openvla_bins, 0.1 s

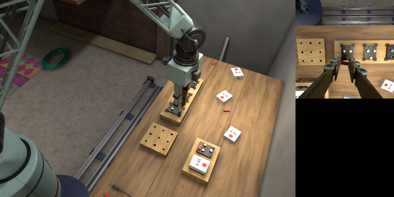R 138 20 1018, 2 67 74, 60 -61 53, 27. Base. Camera 886, 0 -66 -75

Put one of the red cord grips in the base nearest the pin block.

120 126 135 127 123 123 25 128 128 128
